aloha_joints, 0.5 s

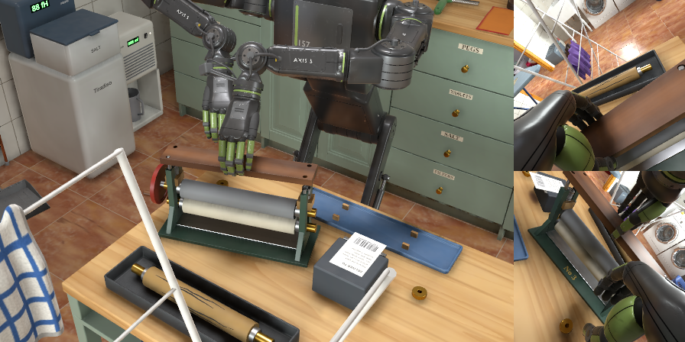R joints 115 45 -116 126 65 -53 63, 436 -104 173, 0 -1 -100, 88 47 0, 42, tips 15 18 124, 21 75 125, 4 75 125, -12 76 122, -28 78 109. L joints 97 10 -91 80 60 -86 80, 580 -9 208, 0 3 -100, -99 -16 0, 52, tips 14 -14 124, 21 -80 125, 4 -81 125, -12 -81 122, -28 -76 109. Torso joints 399. Base. Camera 1578 539 1011, -72 -36 -59, -44 90 0
[1.694, 0.173, -1.590, 1.397, 1.046, -1.495, 1.393, 0.54, 0.014, -0.014, 0.124, 0.021, -0.080, 0.125, 0.004, -0.081, 0.125, -0.012, -0.081, 0.122, -0.028, -0.076, 0.109, 1.999, 0.794, -2.020, 2.202, 1.138, -0.919, 1.108, 0.43, 0.015, 0.018, 0.124, 0.021, 0.075, 0.125, 0.004, 0.075, 0.125, -0.012, 0.076, 0.122, -0.028, 0.078, 0.109, 0.399, 0.000, 0.000, 0.000]

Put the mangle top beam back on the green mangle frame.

[1.675, 0.174, -1.631, 1.407, 1.032, -1.460, 1.425, 0.38, 0.017, -0.047, 0.115, 0.021, -0.062, 0.122, 0.005, -0.071, 0.123, -0.013, -0.077, 0.122, -0.028, -0.076, 0.109, 2.000, 0.794, -2.020, 2.201, 1.141, -0.919, 1.106, 0.44, 0.015, 0.019, 0.124, 0.021, 0.075, 0.125, 0.004, 0.075, 0.125, -0.012, 0.076, 0.122, -0.028, 0.078, 0.109, 0.398, 0.000, 0.000, 0.000]
